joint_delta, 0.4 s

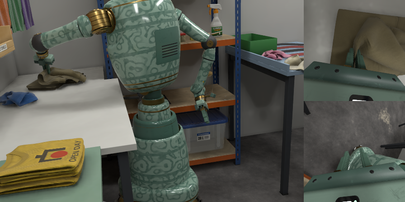R joints -39 34 -27 79 68 -55 -16, -157 -279 523, -52 34 -78, -30 79 54, 32. L joints 81 40 -78 72 98 -71 -6, 661 244 864, 35 -25 -90, -80 -58 -15, 8. Torso joints 280. Base. Camera -1170 1187 1243, 67 -67 -31, -73 -68 -8

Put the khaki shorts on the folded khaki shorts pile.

R500500500500500500501500 L493436537313606461368497 B500500500
